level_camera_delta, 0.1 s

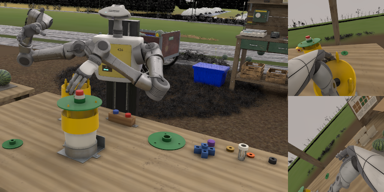R -591 216 1531, 47 25 -85, -88 21 -43, 104, tips 9 -10 133, 25 112 135, 7 113 135, -11 113 131. L -306 410 1255, -45 90 0, 10 5 99, 104, tips 6 29 124, 25 -116 132, 7 -119 131, -11 -116 130. Base. Camera 1348, 2 33 94, 100 -5 0

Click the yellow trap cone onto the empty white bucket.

R500500500500500500500 L500511500500500500500t493475509i498517504m500509501r500505501
